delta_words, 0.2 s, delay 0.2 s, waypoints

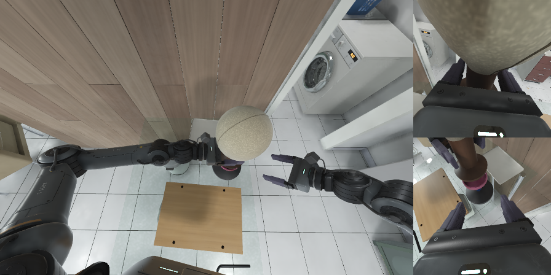R 244 517 124, -66 65 39, 51 0 86, 80. L 121 490 179, 100 9 4, 4 0 -100, 74. Base. Head 12 64. Camera 714, 0 90 43, 100 0 0

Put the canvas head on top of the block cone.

R left 1 down 1 tipaway 0 L left 6 tipaway 0 open 20 B500500500 E501500
